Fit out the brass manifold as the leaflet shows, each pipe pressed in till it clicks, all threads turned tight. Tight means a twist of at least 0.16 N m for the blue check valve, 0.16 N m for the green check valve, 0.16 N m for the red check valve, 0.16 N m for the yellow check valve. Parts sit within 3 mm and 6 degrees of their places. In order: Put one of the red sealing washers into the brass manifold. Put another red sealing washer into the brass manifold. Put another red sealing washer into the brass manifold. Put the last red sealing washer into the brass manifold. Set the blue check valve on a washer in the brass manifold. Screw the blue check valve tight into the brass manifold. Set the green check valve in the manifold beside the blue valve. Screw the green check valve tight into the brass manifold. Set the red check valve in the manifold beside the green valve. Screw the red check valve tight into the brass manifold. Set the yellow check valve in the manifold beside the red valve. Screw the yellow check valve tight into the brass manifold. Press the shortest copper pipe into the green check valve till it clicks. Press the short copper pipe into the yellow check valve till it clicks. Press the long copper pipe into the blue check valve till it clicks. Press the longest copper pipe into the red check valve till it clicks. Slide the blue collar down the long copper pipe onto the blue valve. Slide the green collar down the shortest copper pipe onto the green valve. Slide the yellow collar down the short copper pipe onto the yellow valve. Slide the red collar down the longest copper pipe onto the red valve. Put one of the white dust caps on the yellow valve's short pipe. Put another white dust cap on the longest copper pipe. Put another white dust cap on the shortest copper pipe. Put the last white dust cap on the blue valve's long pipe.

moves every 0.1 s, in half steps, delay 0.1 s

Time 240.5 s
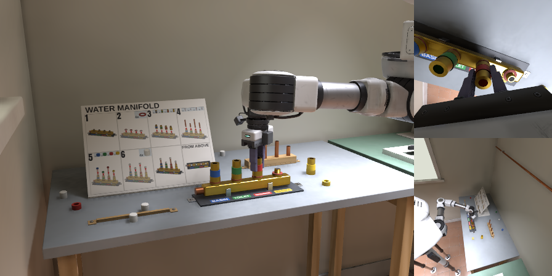C514 R535604546500600500577500564030e531532457

R501500498500588500500
R501500498500544500500
hold
hold
R501500498500500500510
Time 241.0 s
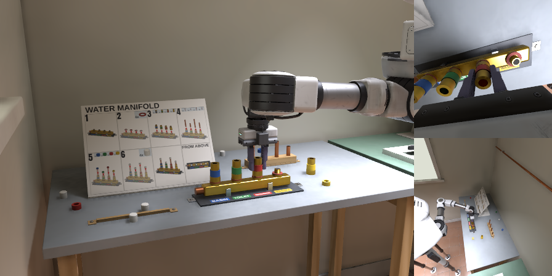C514 R535604546500600500596500527030e531532457

hold
hold
hold
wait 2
R500500500500492500500
R500500500500454500500
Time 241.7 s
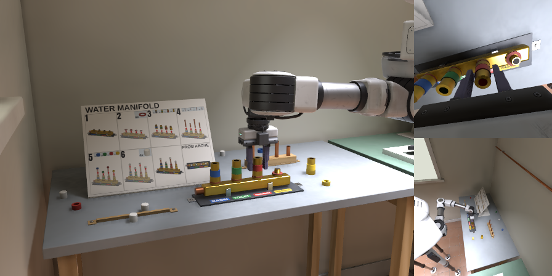C514 R536604546500600500596500528040e531532457

R500500500500412500500
R500500500500390500500
R500500500500386500500e500502500
R500500500500388500500
R500500500500388500500
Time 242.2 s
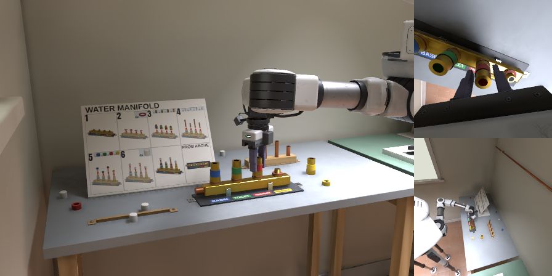C514 R536604546500600500552500585040e531532457

R500500500500386500500
R500500500500386500500
R500500500500388500500
R500500500500388500500e500500500
R500500500501386498500
